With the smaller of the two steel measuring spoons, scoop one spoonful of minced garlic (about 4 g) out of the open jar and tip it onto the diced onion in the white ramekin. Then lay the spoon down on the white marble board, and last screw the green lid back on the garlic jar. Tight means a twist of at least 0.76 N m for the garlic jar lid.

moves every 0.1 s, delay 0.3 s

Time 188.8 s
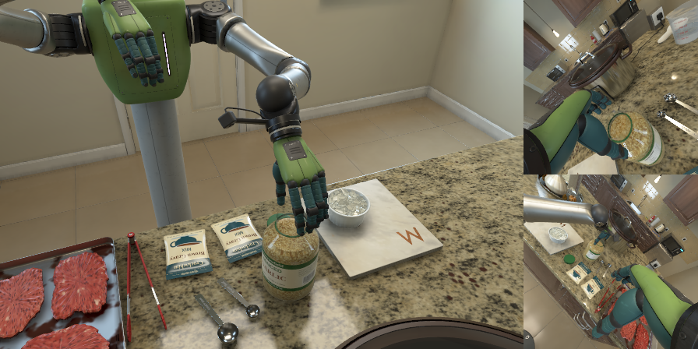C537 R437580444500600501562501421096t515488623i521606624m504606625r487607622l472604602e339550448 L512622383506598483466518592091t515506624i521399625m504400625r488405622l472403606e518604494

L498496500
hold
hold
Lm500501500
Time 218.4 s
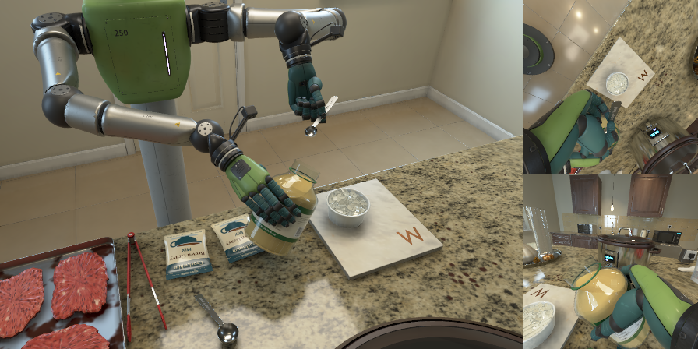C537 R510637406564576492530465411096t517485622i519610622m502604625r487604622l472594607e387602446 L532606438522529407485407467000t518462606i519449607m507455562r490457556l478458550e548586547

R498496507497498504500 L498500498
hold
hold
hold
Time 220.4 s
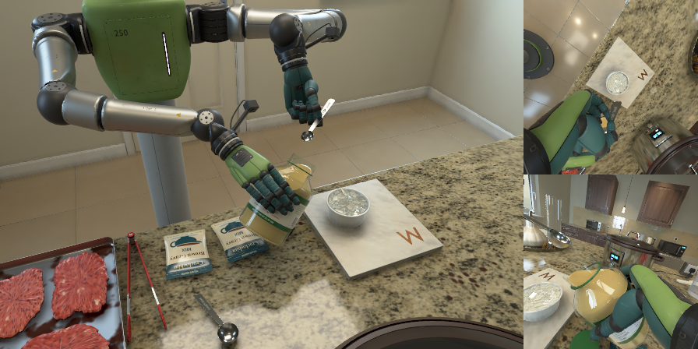C537 R509637412556582490539463416096t518485622i519610622m502603626r487604622l472594607e387600445 L530606436523531408483408464000t518462606i519449607m507455562r490457556l478458550e547586544

hold
hold
hold
hold
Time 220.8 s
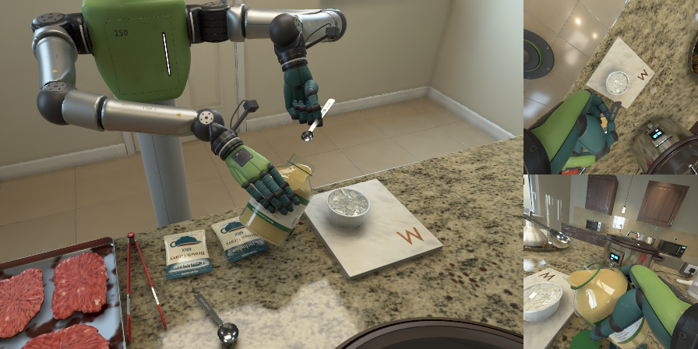C537 R509637412556582490539463416096t518485622i519610622m502603626r487604622l472594607e387600445 L530606436523531408483408464000t518462606i519449607m507455562r490457556l478458550e547586544

hold
hold
hold
L500503499501500500500
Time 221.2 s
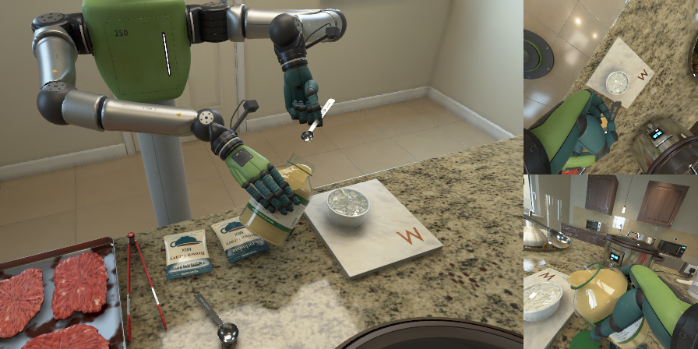C537 R509637412556582490539463416096t518485622i519610622m502603626r487604622l472594607e387600445 L530607436523531408483408464000t518462606i519449607m507455562r490457556l478458550e547586544

L500507497
L499510494501500501500
L499511494501500501500
L499512493502499501500
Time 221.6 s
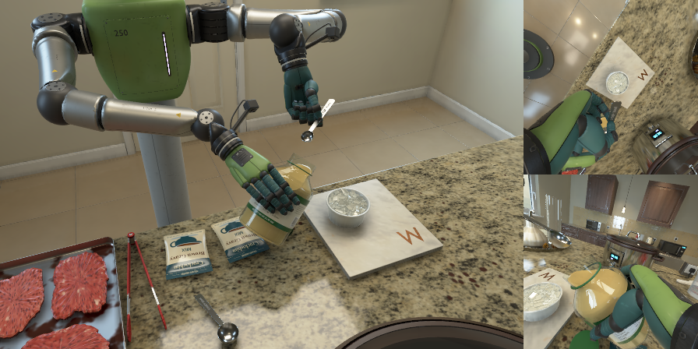C537 R509637412556582490539463416096t518485622i519610622m502603626r487604622l472594607e387600445 L530607436523532408483408464000t518462606i519449607m507455562r490457556l478458550e547586543

L498512492502499501500
L497512493502500501500
L497511494502500500500
L496510494
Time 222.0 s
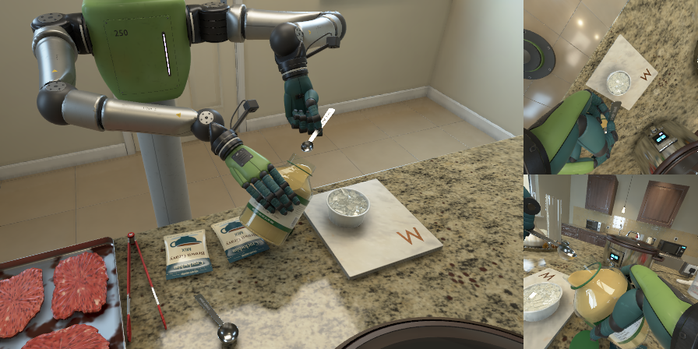C537 R509637412556582490539463416096t518485622i519610622m502603626r487604622l472594607e387600445 L530613433523535409485409461000t518462606i519449607m507455562r490457556l478458550e546588539

L494509494501500499500
L494508494502500499500
L494507495
L494507495
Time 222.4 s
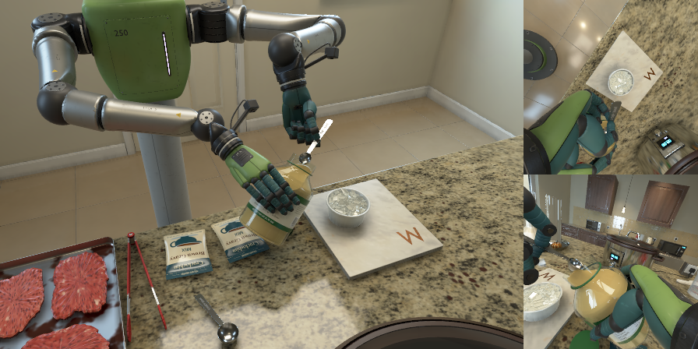C537 R509637412556582490539463416096t517485622i519610622m502603626r487604622l472594607e387600445 L528618429523537410485410459000t518462606i519449607m507455562r490457556l478458550e546589535

L494507496e498498493
L494506496500500499500t502492497i502509493m500500501l500500501
L495505497
L496505498501500500500
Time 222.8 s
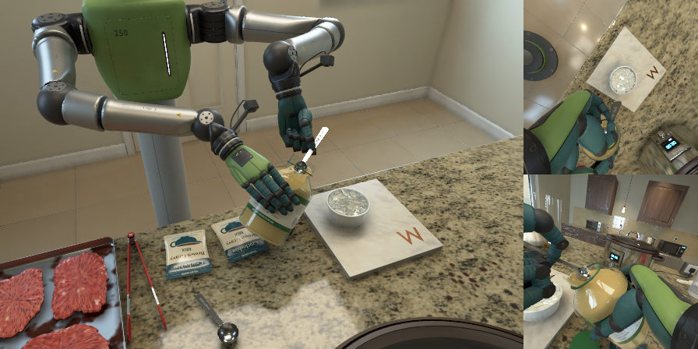C537 R509637412556582490539463416096t518485622i519610622m502603626r487604622l472594607e387600445 L526621427523538411484411458000t518462606i519449607m507455562r490457556l478458550e545589532

L497504498
hold
hold
hold
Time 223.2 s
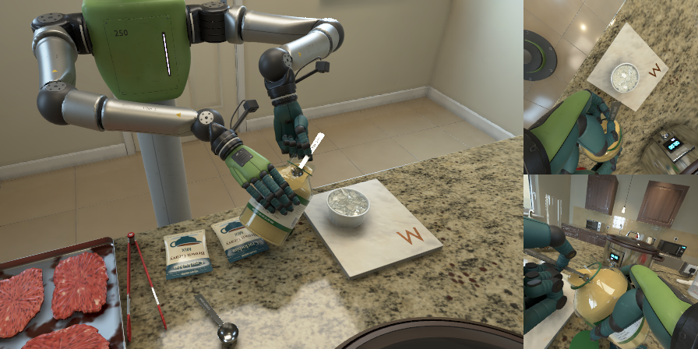C537 R509637412556582490539463416096t518485622i519610622m502603626r487604622l472594607e387600445 L524624425523539411484411457000t518462606i520449607m507455563r490457556l478458551e544590530

L500499501499500500500
L501500502496500503500
L503500504493500506500
L505500506489500508500
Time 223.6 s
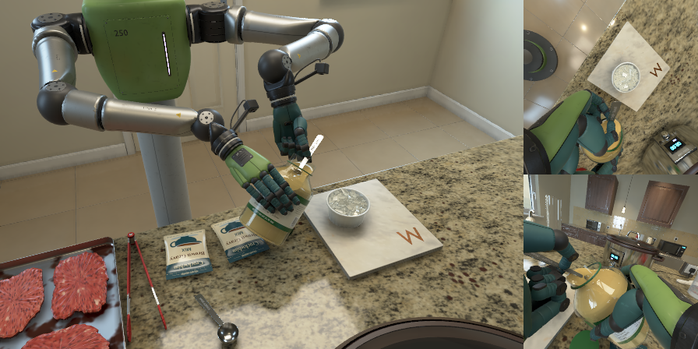C537 R509637412556582490539463416096t518485622i519610622m502603626r487604622l472594607e387600445 L524624425523539411484411457000t518462606i520449607m507455563r490457556l478458551e544590530

L505500506487500510500
L505499506487500510500i502510492
L506498507487500510500t503489495i503511491
L507496507488500509500t502490496i502511492m500500499
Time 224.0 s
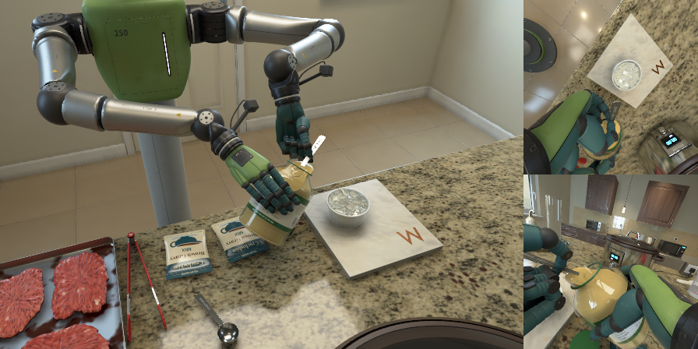C537 R509637412557582490539463416096t518485622i519610622m502603626r487604622l472594607e387600445 L525624427520529407492405469000t518461606i520449607m507455563r490457556l478458551e546592539

L507495508489500508500t502491496i502510492
L507494508492501506500t502492497i502509493
L508492509493501505500
L509491509495500504500
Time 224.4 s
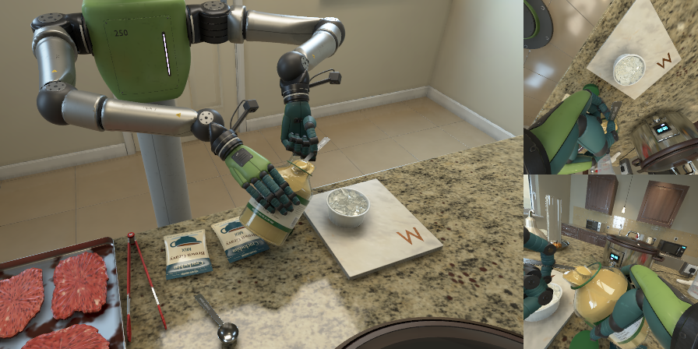C537 R509637412557582490539463416096t518485622i519610622m502603626r487604622l472594607e387600445 L528623429518514403507401487000t518462607i519449607m507455562r490457556l478458551e548594551

L510491509496500503500
L508491508497500502500
L506493507498500501500
L504496504
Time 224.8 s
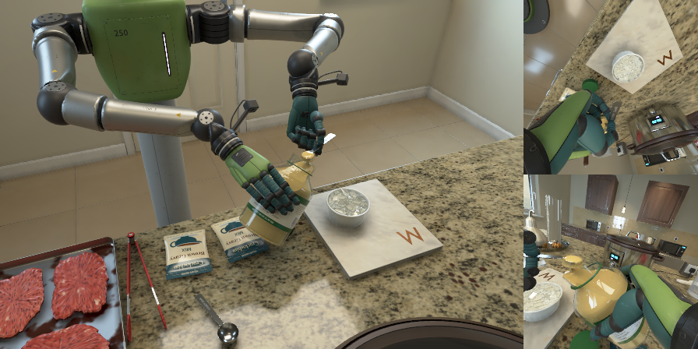C537 R509637412557582490539463416096t518485622i519610622m502603626r487604622l472594607e387600445 L531619432516506402514401496000t518461607i520449607m507455562r490457556l478458551e549593559

hold
hold
L499499501
hold
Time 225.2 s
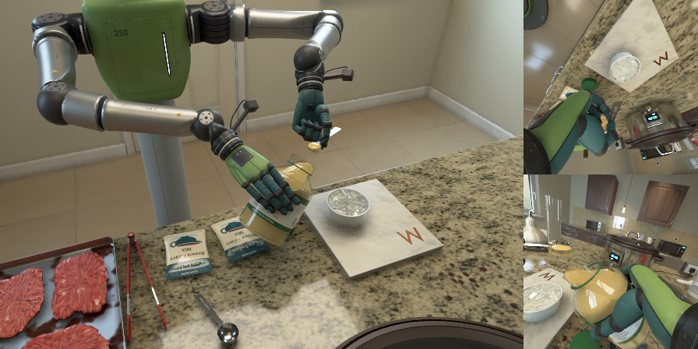C537 R509637412557582490539463416096t518485622i519610622m502603626r487604622l472594607e387600445 L534617435516504401515401498000t518461607i520449607m507455562r490457556l478458551e549592562

hold
hold
hold
hold
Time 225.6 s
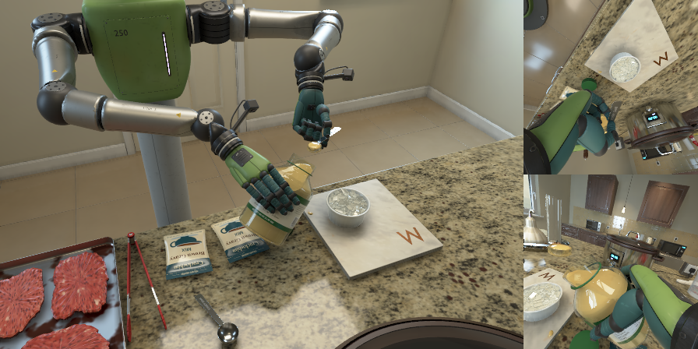C537 R509637412556582490539463416096t518485622i519610622m502603626r487604622l472594607e387600445 L534617435516504401515401498000t518461607i520449607m507455562r490457556l478458551e549592562

hold
hold
hold
hold
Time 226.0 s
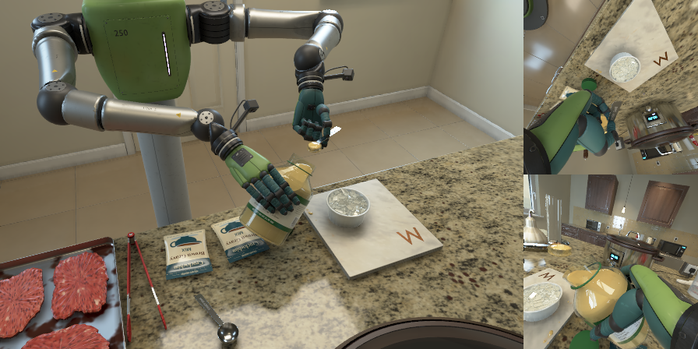C537 R509637412556582490539463416096t518485622i519610622m502603626r487604622l472594607e387600445 L534617435516504401515401498000t518461607i520449607m507455562r490457556l478458551e549592562

hold
hold
hold
hold
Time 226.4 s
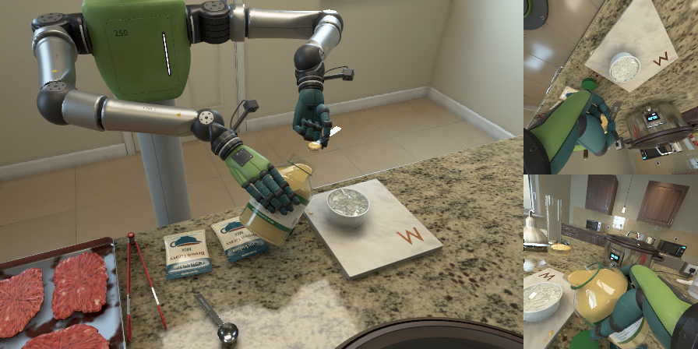C537 R509637412556582490539463416096t518485622i519610622m502603626r487604622l472594607e387600445 L534617435516504401515401498000t518461607i520449607m507455562r490457556l478458551e549592562

hold
hold
hold
hold
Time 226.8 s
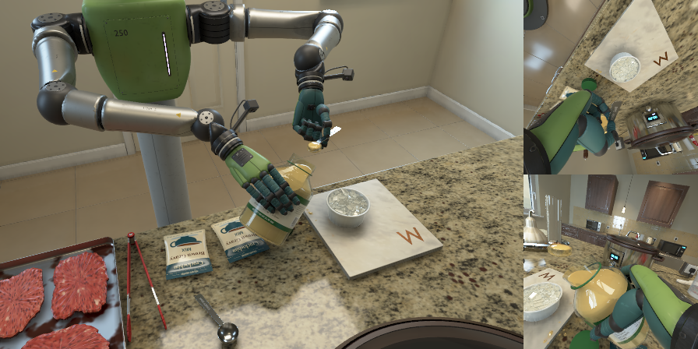C537 R509637412556582490539463416096t518485622i519610622m502603626r487604622l472594607e387600445 L534617435516504401515401498000t518461607i520449607m507455562r490457556l478458551e549592562

hold
hold
hold
hold
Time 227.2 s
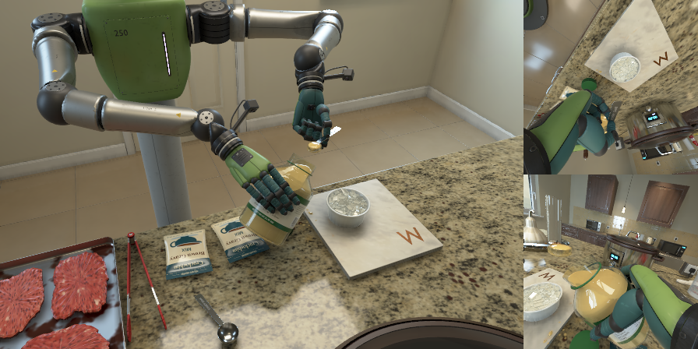C537 R509637412556582490539463416096t518485622i519610622m502603626r487604622l472594607e387600445 L534617435516504401515401498000t518461607i520449607m507455562r490457556l478458551e549592562

hold
hold
hold
hold
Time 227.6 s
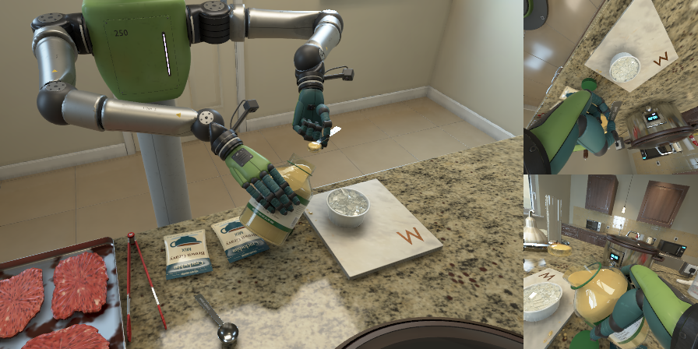C537 R509637412556582490539463416096t518485622i519610622m502603626r487604622l472594607e387600445 L534617435516504401515401498000t518461607i520449607m507455562r490457556l478458551e549592562

hold
hold
hold
hold
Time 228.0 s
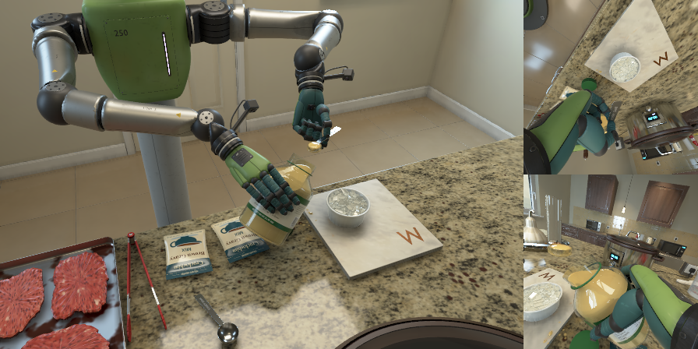C537 R509637412556582490539463416096t518485622i519610622m502603626r487604622l472594607e387600445 L534617435516504401515401498000t518461607i520449607m507455562r490457556l478458551e549592562

hold
hold
hold
hold
